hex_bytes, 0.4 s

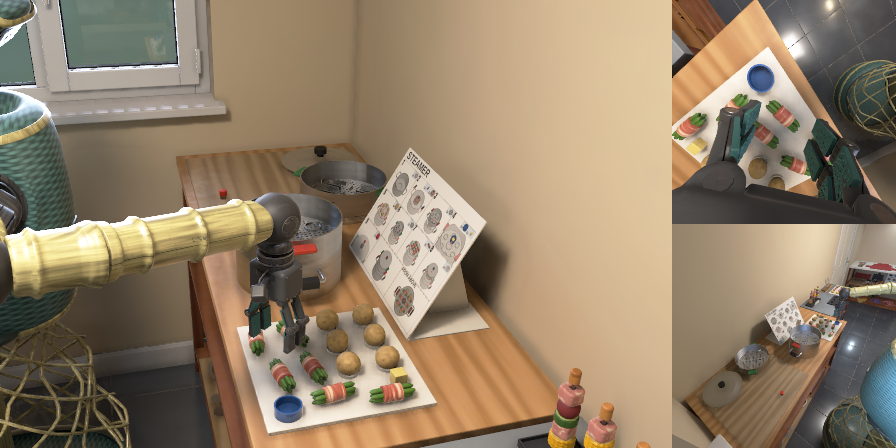R -85 789 1113, 1 100 1, -81 0 58, 68. Base. Camera 927, 1 45 89, 100 -3 0

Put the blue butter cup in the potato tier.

9A9561AAC7DD7F8883649800800800
